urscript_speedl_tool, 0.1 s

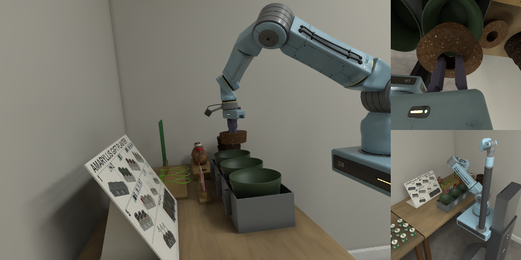R 133 149 1049, 0 100 0, -41 0 91, 20. Base. Camera 369, -1 12 99, 100 9 0

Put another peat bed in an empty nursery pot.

speedl(in_tool([0.100, -0.216, 0.024, 0.00, 0.00, 0.00]), a=5)
rq_move(173)
set_base([0.000, 0.000, 0.00])
